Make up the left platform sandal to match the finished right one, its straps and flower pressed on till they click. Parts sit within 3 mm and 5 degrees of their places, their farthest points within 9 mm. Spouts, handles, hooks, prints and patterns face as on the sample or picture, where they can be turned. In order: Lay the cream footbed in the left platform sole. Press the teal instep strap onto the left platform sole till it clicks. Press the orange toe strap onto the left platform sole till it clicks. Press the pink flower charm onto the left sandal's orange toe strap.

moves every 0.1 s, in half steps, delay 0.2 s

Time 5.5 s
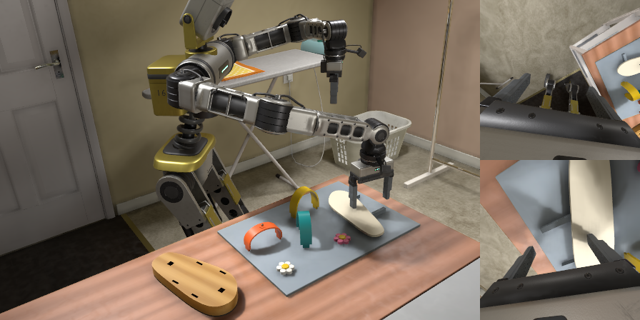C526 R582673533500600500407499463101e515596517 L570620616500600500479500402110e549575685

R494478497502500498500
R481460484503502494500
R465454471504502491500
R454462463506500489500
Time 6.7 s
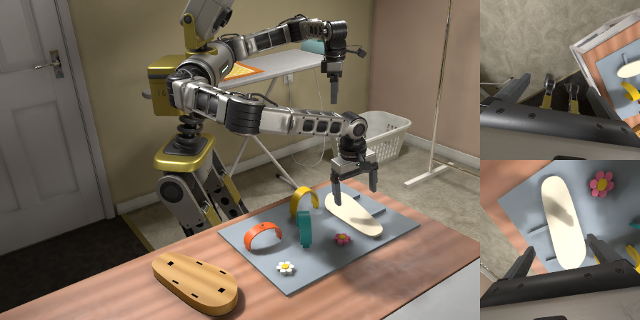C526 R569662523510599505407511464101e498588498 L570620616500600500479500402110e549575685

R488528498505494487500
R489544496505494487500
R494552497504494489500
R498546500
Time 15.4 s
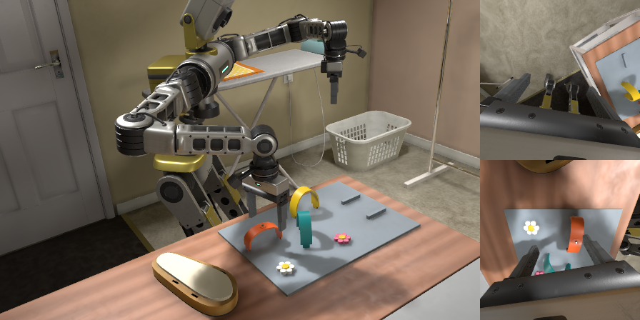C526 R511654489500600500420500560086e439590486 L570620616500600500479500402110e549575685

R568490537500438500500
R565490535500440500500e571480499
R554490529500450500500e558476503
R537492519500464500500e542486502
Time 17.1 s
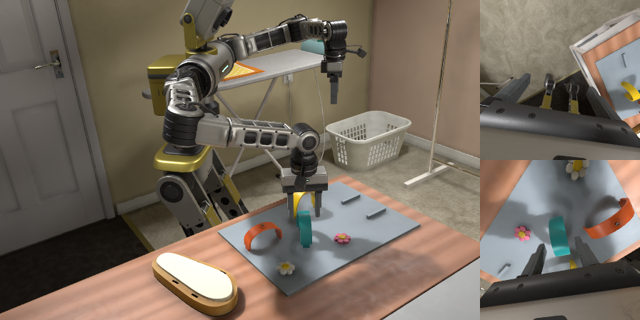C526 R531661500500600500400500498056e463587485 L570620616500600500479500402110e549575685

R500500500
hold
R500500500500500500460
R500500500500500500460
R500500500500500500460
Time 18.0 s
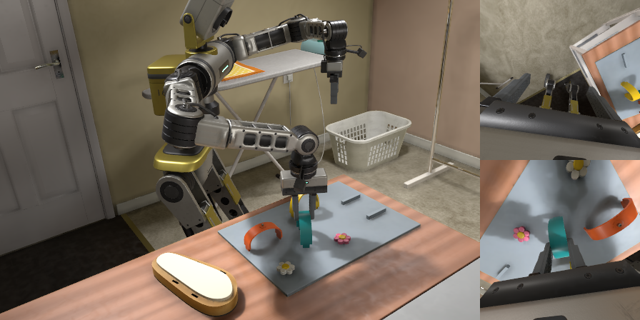C526 R531661500500600500400500498029e463587485 L570620616500600500479500402110e549575685

R494436497500508500500
R483420493500516500500
R461422482500520500500
R439438470500522502500
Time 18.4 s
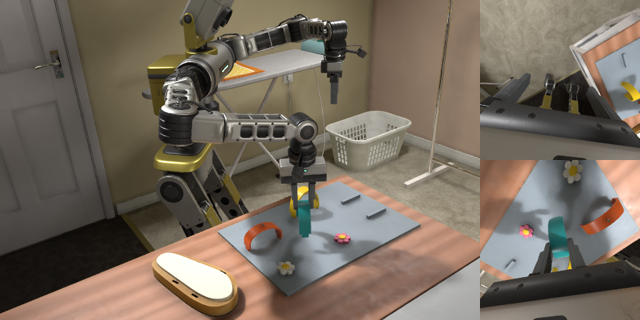C526 R530648499501600500400501504029e459585485 L570620616500600500479500402110e549575685

R420464460502522502500
R411486456502522500500
R409498456500520500500e406536521
R409502456498520502500e414540524
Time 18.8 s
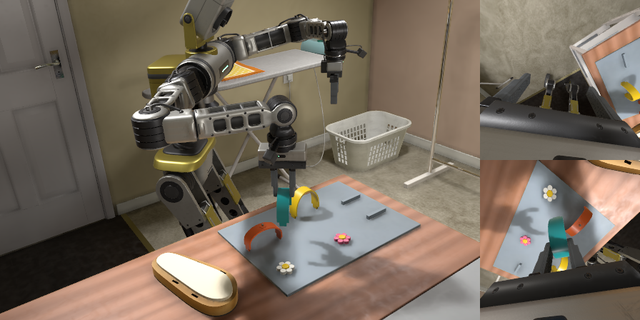C526 R513639491501600501402501520029e441589486 L570620616500600500479500402110e549575685

R408504458500522502500
R409504456500522500500
R409502456500520500500 L500500500
R407502456500520502500e433510540
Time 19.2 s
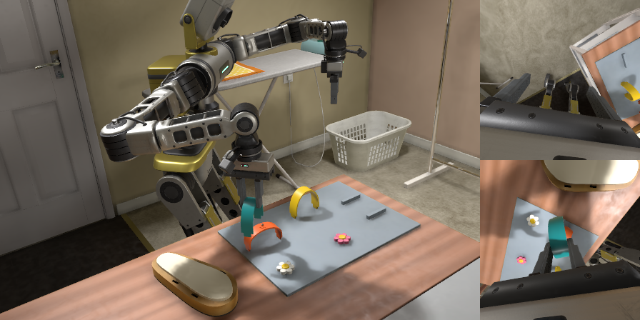C526 R493640482501600500407501536029e422597492 L570620616500600500479500402110e549575685

R409504456500522502500e433492542
R409504456500522502500e441490542
R411512456500522500500e451504542
R416524458500520500500
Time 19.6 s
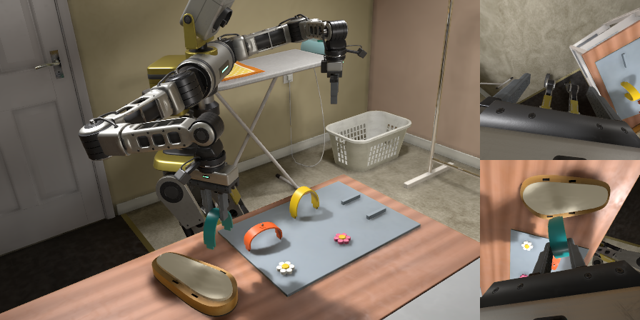C526 R473641472500600500414500550029e408597502 L570620616500600500479500402110e549575685

R437540468500516500500
R461552482500512502500
R483546493498508502500
R496532497e497508504
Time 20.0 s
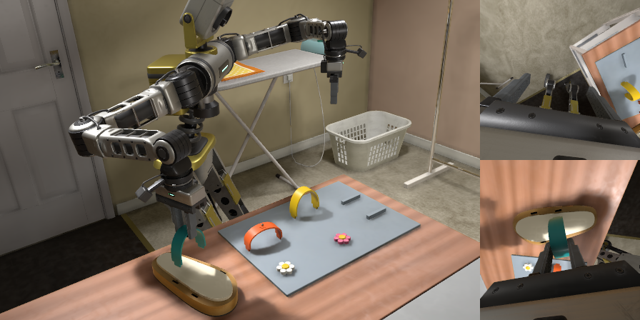C526 R459649465500600500421500561029e401598508 L570620616500600500479500402110e549575685

R500516500e500510502
hold
hold
hold
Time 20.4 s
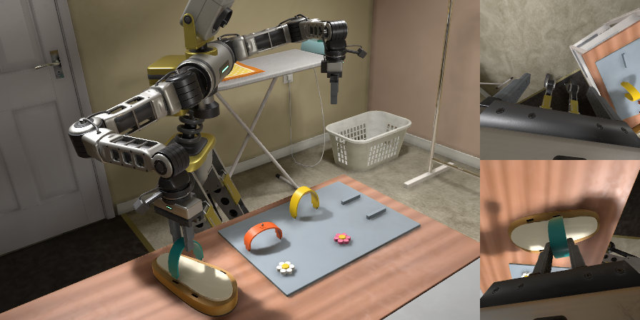C526 R458653465500600500422500562029e401600509 L570620616500600500479500402110e549575685

R502508500
R500516498
R500518498
R500516500
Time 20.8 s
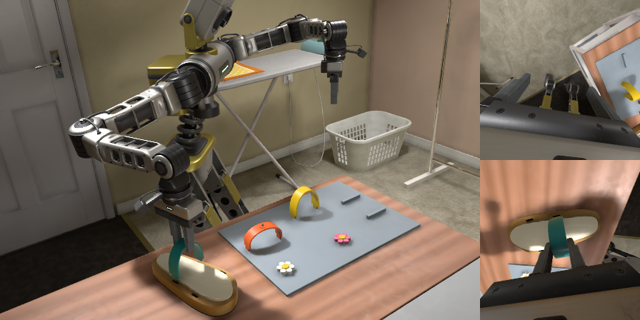C526 R458655465500600500422500562029e401600509 L570620616500600500479500402110e549575685

R500516500
R500518500
R500524500
R500530500
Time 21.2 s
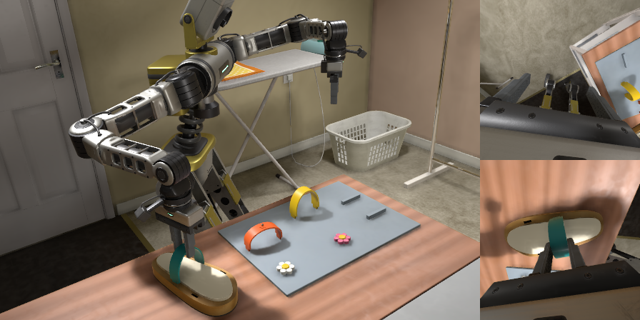C526 R458658465500600500422500562029e401600509 L570620616500600500479500402110e549575685

R500542500e502512500
R500552500
R500554500
R501508494
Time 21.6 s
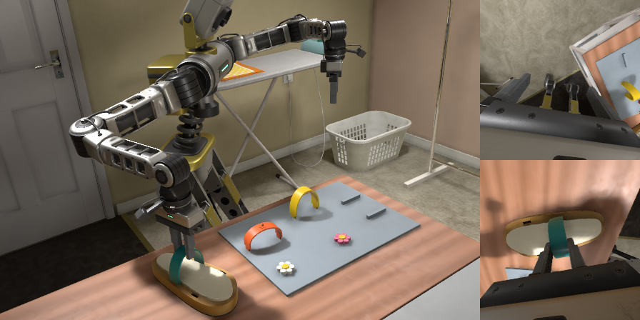C526 R458659465501600499422501562029e401600508 L570620617500600499479499402110e549575685

L502500490
R503508494
hold
hold
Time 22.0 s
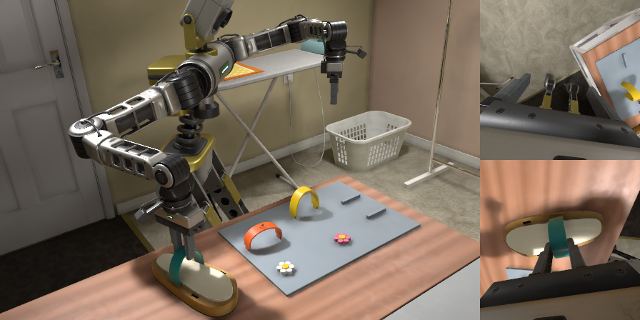C526 R458659464501600499422501562029e401600508 L570621617500600500479500402110e549575685

hold
R500504498
hold
R500502500
R500498500
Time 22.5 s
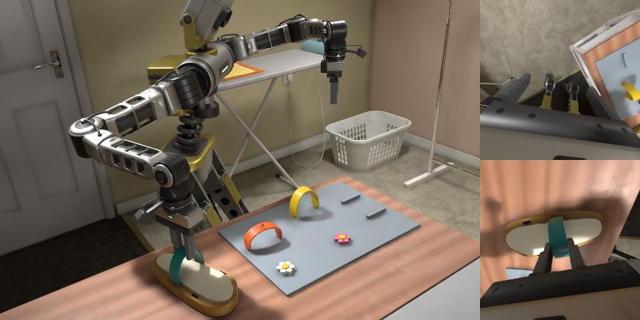C526 R458659464501600499422501562029e401600509 L570620617500600500479500402110e549575685

R500490500502500500500
R500488500
hold
hold
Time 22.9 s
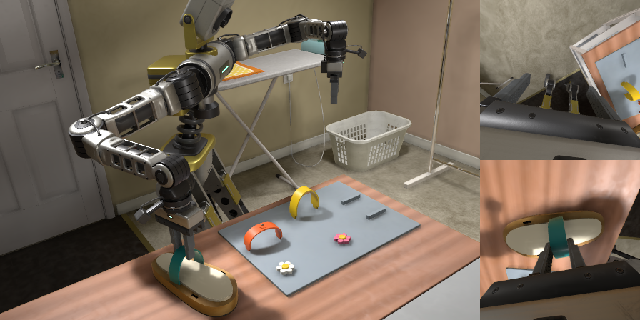C526 R458658464500600500422500562029e401599508 L570620616500600500479500402110e549575685

R500506500500500500500
R500512500e502508500
R500508500
hold
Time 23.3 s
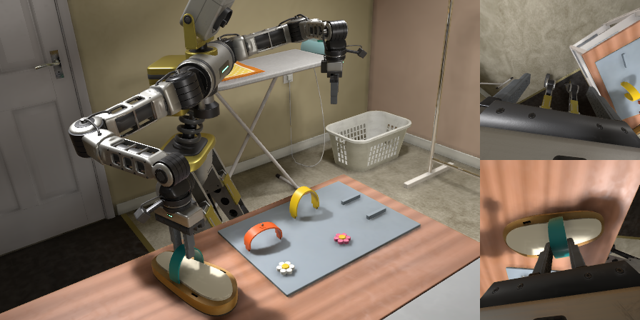C526 R458658464500600500422500562029e401600508 L570620616500600500479500402110e549575685

hold
hold
R500504500502500500527
hold
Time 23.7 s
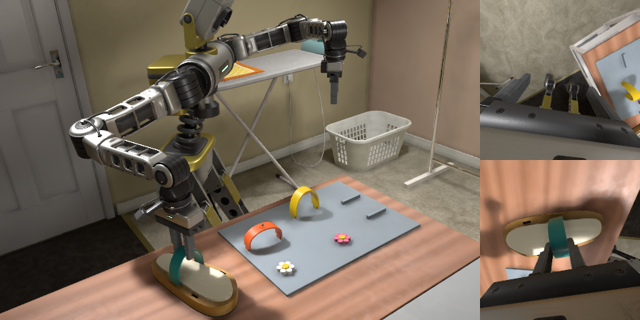C526 R458659464500600500422501562029e401600509 L570621617500600500479500402110e549575685

hold
R500500500
R500496500
R500480500
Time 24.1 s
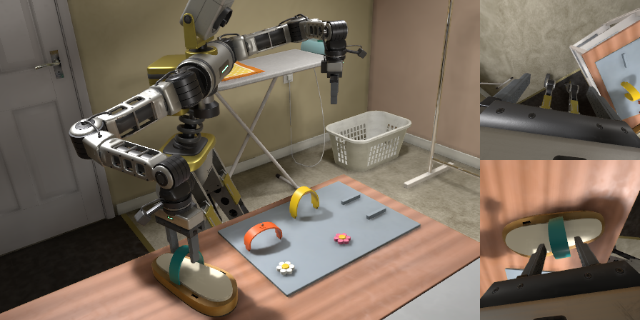C526 R458659464500600500422500562056e401600508 L570621616500600500479500402110e549575685

R504460503500502500500
R523446517500508500500
R547446531500514500500e515500485
R567472545500518502500
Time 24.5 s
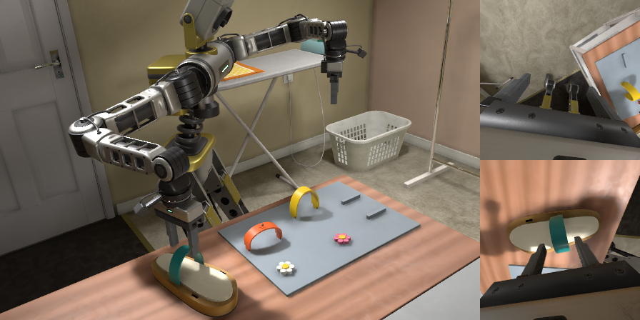C526 R460651466501600500423500564056e401598508 L570620616500600500479500402110e549575685

R581500556500520500500
R586518561502522500500
R586522559500522500500e553496459
R586524559500520500500
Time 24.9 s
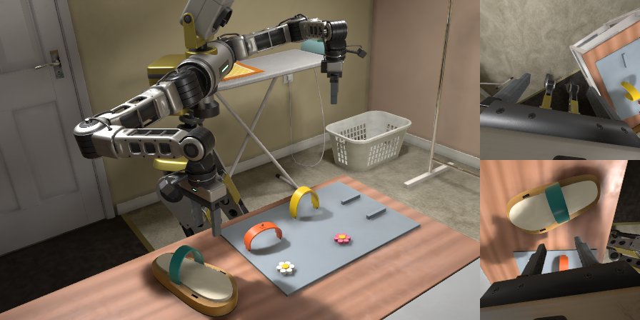C526 R477649477500600500434500575056e409597501 L570621616500600500479500402110e549575685

R586524559500520498500
R581522556500520498500
R574520551500520498500
R558516539500514500500
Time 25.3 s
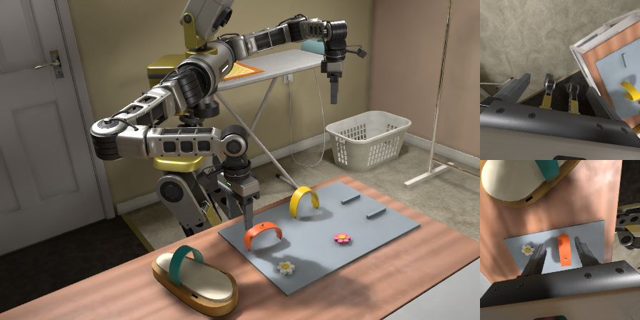C526 R495655490500600500446500584056e423594492 L570621616500600500479500402110e549575685

R538510528500510500500
R518504514
hold
hold
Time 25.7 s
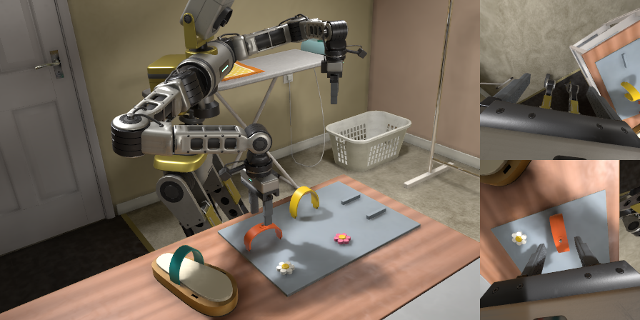C526 R504657496500600500453500588056e433591488 L570621616500600500479500402110e549575685

hold
hold
R500500498
hold
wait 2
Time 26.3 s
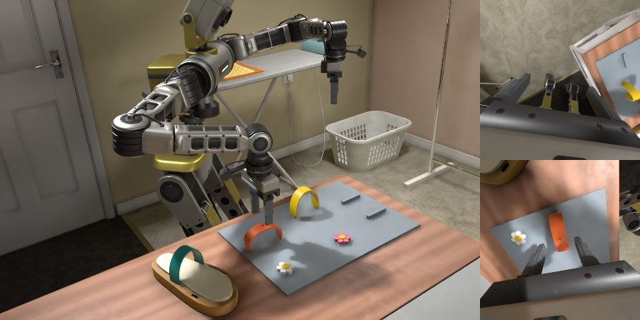C526 R504657496500600500453500588056e433591488 L570621616500600500479500402110e549575685

R500512500
R500528500
R500538500
R500538500
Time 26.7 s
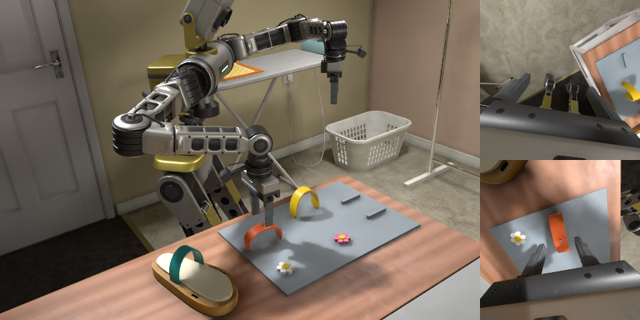C526 R504660496500600500452500588056e434591488 L570621616500600500479500402110e549575685

R500532502
R500522502
R500512500
hold
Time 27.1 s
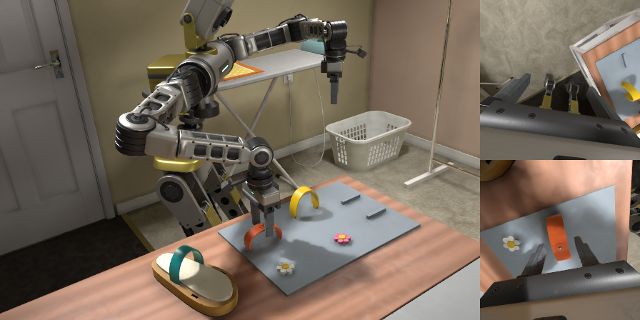C526 R504667496500600500453500588056e436591487 L570621616500600500479500402110e549575685

hold
hold
R500500500502500498460
R500500500502500498460
R500500500500500500460
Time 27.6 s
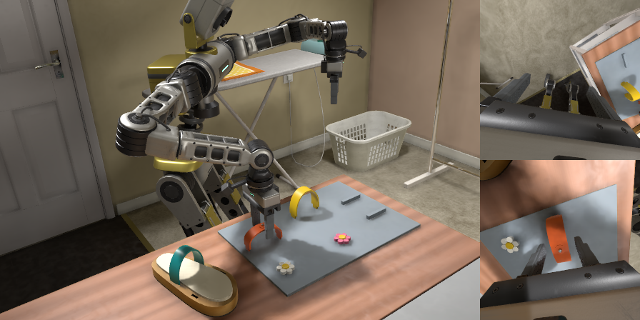C526 R504667496500600500452500588044e436591487 L570621616500600500479500402110e549575685

R500498500500500500490
R500490500500500500490
R500472500500500500490
R492454488500496500500e478510508
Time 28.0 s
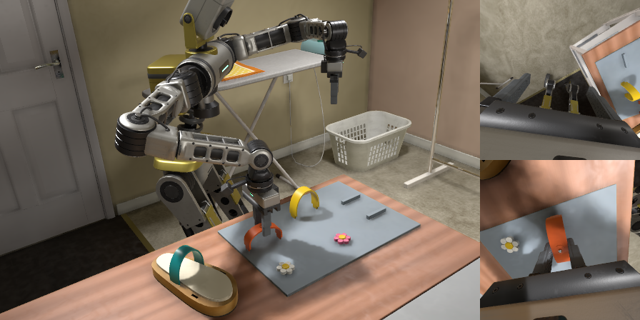C526 R504667496500600501453500588029e435591487 L570621616500600500479500402110e549575685

R477442469500488500500e463514513
R461444450500484500500e452518519
R447460435500482502500e447518522
R443474426500480502500e451516523
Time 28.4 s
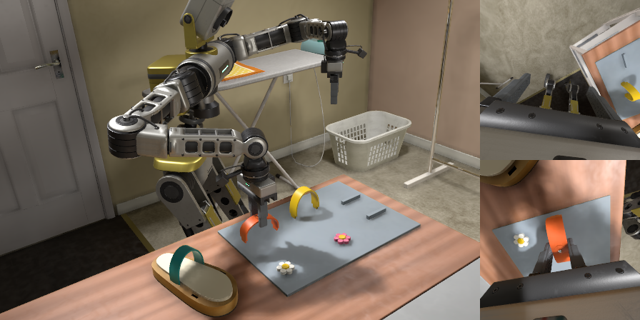C526 R499655490501600501446500584029e427594490 L570621616500600500479500402110e549575685

R440482421500480500500e459512523
R440486419498480500500e466508520
R440486419498480502500e475508516
R440490421498480502500
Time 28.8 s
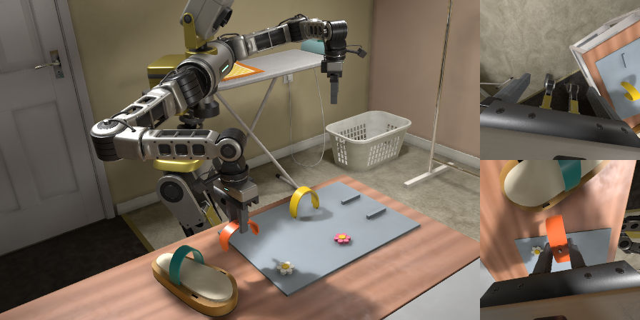C526 R487650473501600501434500575029e417597495 L570620616500600500479500402110e549575685

R440500421500480500500
R448518433500484500500
R466540453498486500500e498502502
R482548476498490502500e502508500
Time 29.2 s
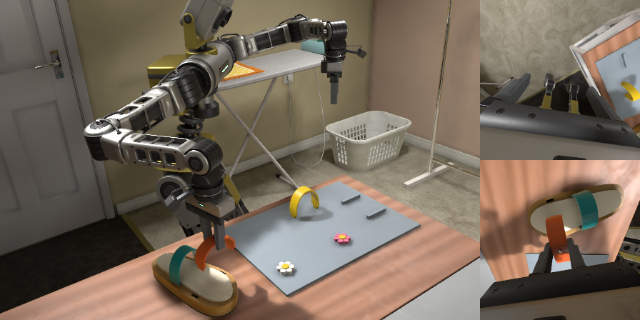C526 R474651457501600501425500566029e414597497 L570620616500600500479500402110e549575685

R494538491
R500524498
hold
hold
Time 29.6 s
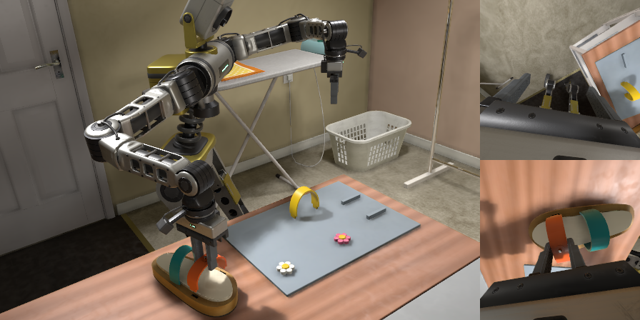C526 R472659453500600500422500562029e415598497 L570621616500600500479500402110e549575685

hold
R500500502
hold
R500506502
R500512502
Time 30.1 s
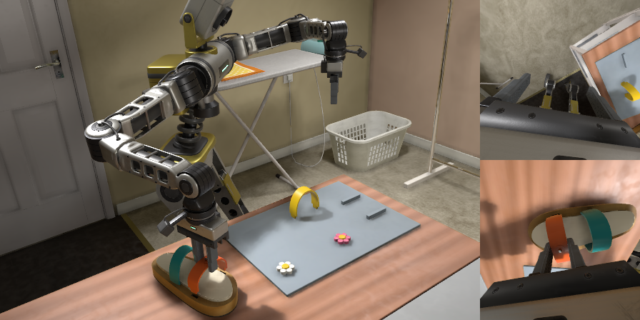C526 R472659453500600500422500562029e414598497 L570621616500600500479500402110e549575685

R500514502
R500516500
R500518500
R500518500
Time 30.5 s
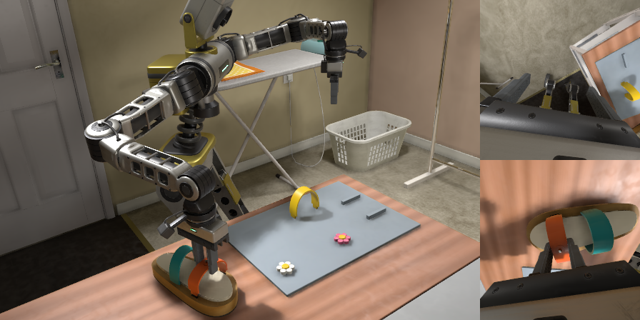C526 R472662454500600500422500562029e415598497 L570621616500600500479500402110e549575685

R500522500
R500528500
R500542500
R498552500e502512500
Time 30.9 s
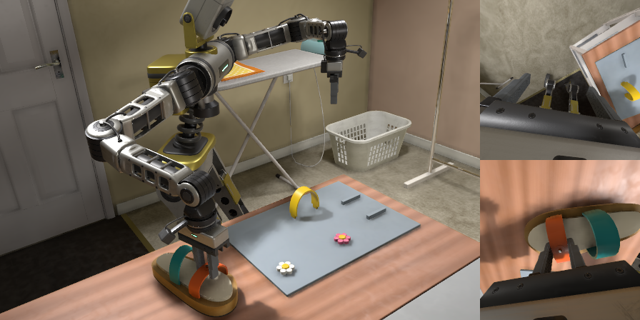C526 R472664454500600500422500562029e415597496 L570620617500600500479500402110e549575685

R498552502e500514502
R498550502500500500500e498506502
R501508492502500500500
hold
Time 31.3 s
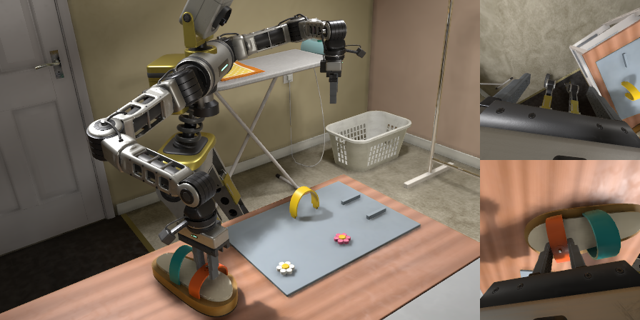C526 R472665454500600500422500562029e416598496 L570621617500600499479499402110e549575685

L501498496
R502508498
hold
R500506498 L501502496
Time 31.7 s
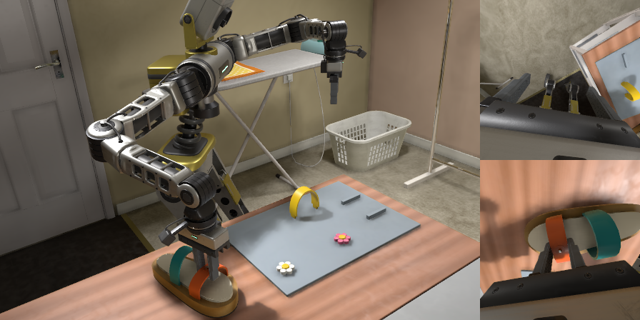C526 R472665453500600500422500562029e416597496 L570621617500600500479500402110e549575685

R500506500
R500502500
L500500500
R500500500
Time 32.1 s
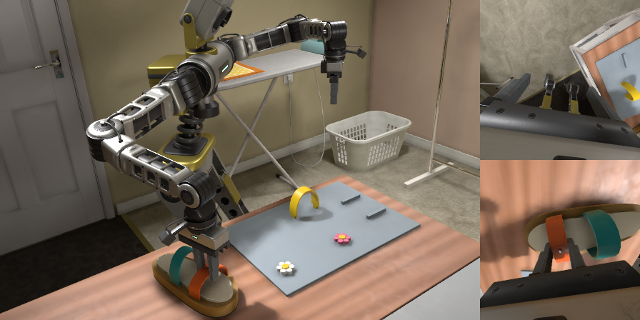C526 R472665453500600500422500562029e416597496 L570621616500600500479500402110e549575685

R500494500
R498488500500500500500
hold
R500492502
hold
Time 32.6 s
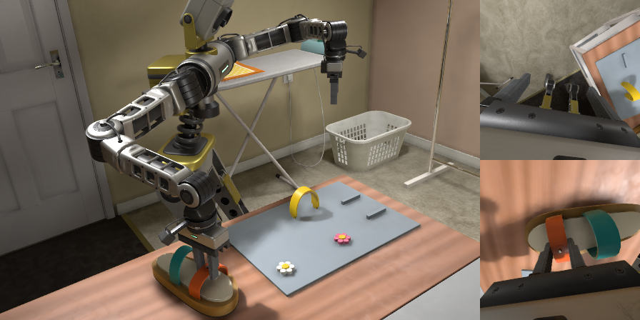C526 R472664453500600500422500562029e415597497 L570621616500600500479500402110e549575685

hold
R500506500
R500514500
R500510500
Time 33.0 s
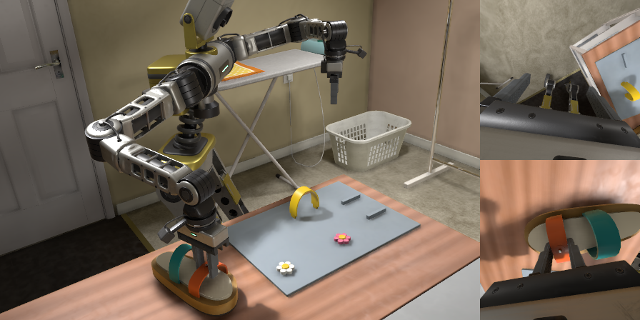C526 R472663453500600500422500562029e415597496 L570621616500600500479500402110e549575685

hold
hold
R498504502500500500537
hold
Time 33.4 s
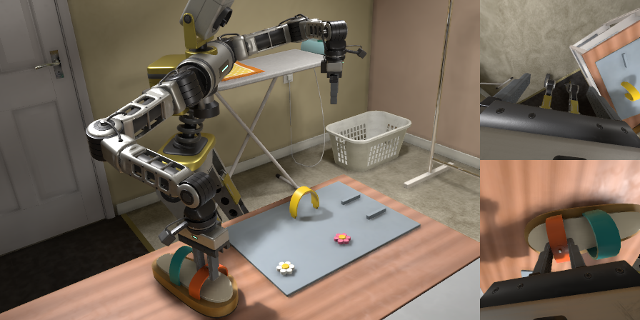C526 R472665453500600500422500562029e416597496 L570621617500600500479500402110e549575685

hold
R500502500
R500498500e502508500
R502480500
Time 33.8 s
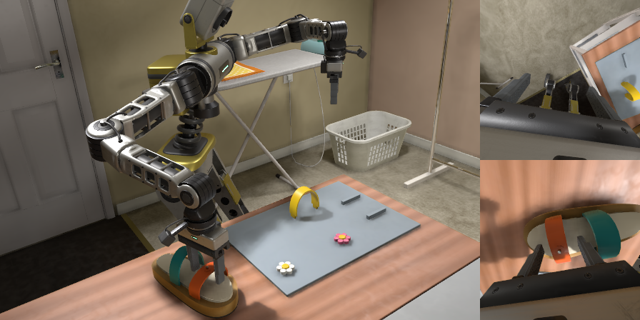C526 R472665453500600500422500562066e415597496 L570621616500600500479500402110e549575685

R509464504
R537462519500498500500
R569470534500496500500
R585486543500494502500
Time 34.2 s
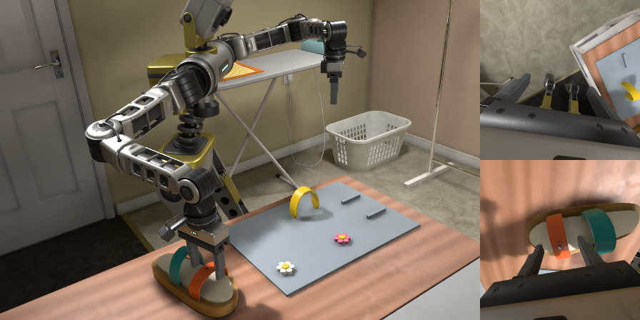C526 R473660454500600500422500562066e416597496 L570621616500600500479500402110e549575685

R591502546500494500500e554488472
R593510548502494500500e563488471
R593510548
R593512548500494500500
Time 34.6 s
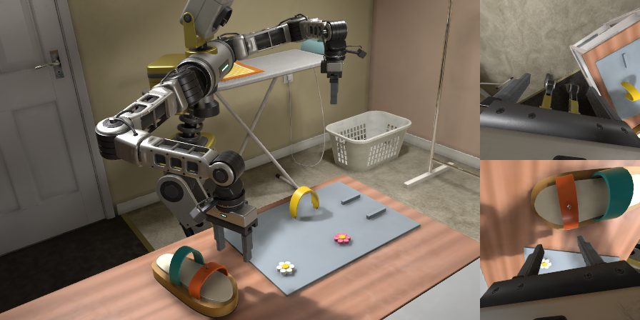C526 R492658463500600500419500559066e428594490 L570621616500600500479500402110e549575685

R593512546500494498500
R593512546500494498500
R593512546500494498500
R593512548500494500500
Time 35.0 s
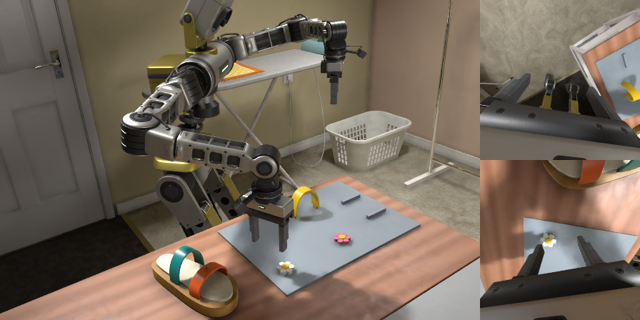C526 R512661474499600501417499556066e446588485 L570621616500600500479500402110e549575685

R593512548500496500500e599478505
R593512548500496498500e602482511
R593510546500494498500
R587512543500494500500
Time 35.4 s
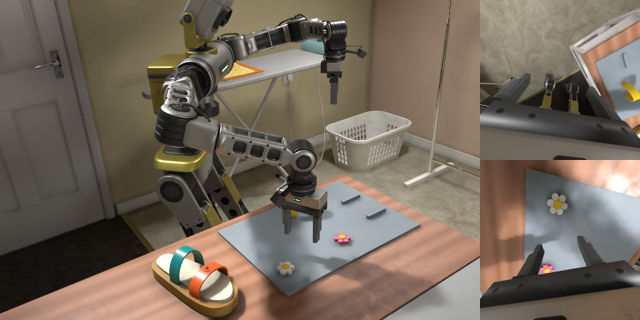C526 R533663485499600500415499552066e468584486 L570621616500600500479500402110e549575685

R582510540500496500500
R563508532500496498500
R541504522
R519502510
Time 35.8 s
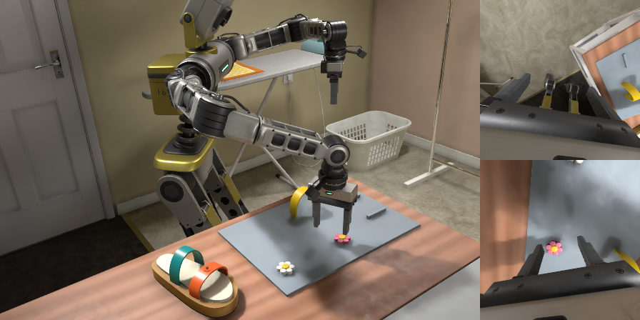C526 R552666494499600501413499549066e486585492 L570621616500600500479500402110e549575685

hold
hold
hold
R500514498
R500528498498500500500
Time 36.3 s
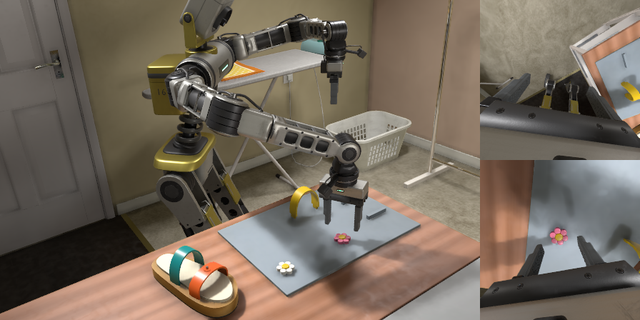C526 R555666496500600501413499548066e488585493 L570621616500600500479500402110e549575685

R500538498
R502540498
R500534498500498500500
R500522498
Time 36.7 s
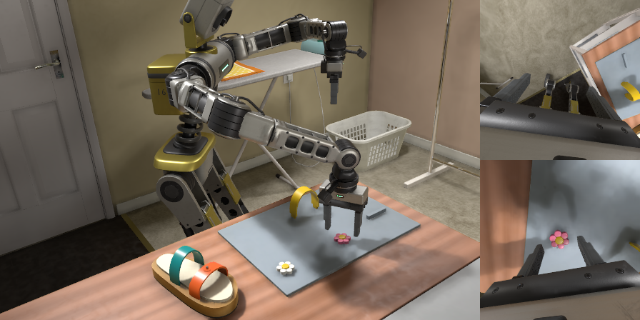C526 R555673496500600500413500548066e490588494 L570621616500600500479500402110e549575685

R500510498
hold
hold
R500500500500500500460
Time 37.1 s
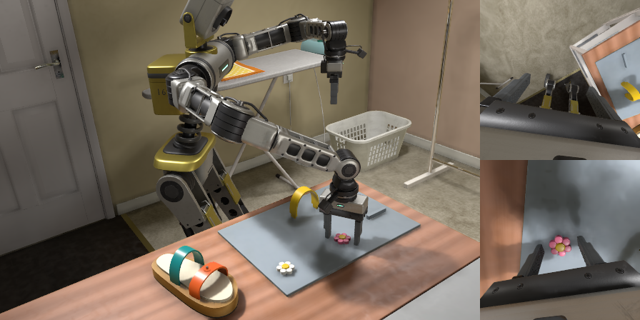C526 R555677495500600500412500548066e491590494 L570621616500600500479500402110e549575685

R500500500500500500460
R500500500500500500460
R500500500500500500461
R500496500
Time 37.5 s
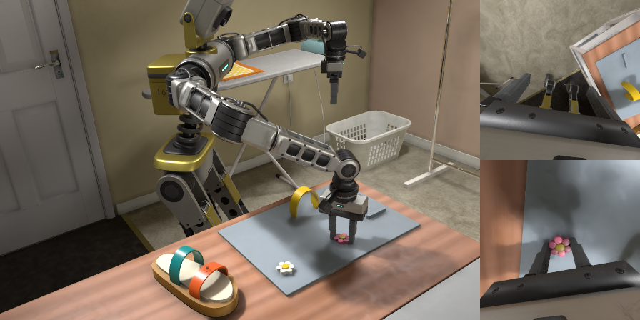C526 R555677495500600500412500548038e491590494 L570621616500600500479500402110e549575685

R500478500
R496458499
R474442487500502500500e463468483
R448436474500504500500
